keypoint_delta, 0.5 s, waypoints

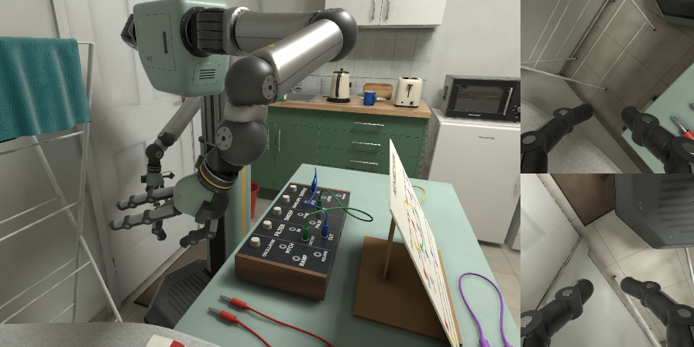R -480 655 1305, -13 99 -5, 69 5 -72, 25, tips 0 -22 145, 23 102 129, 0 20 147, -23 102 129. L -149 317 492, -53 83 18, 84 48 25, 25, tips 0 22 145, 23 -102 129, 0 -21 147, -23 -103 129. Base. Camera 1281, 1 36 93, 100 -1 0

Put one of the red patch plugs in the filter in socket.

R500500500496500503503501497t500500500i500500500m500501500r500500500 L620536489471474531507508483t500501500i500500500m500500500r500500500 B500500500
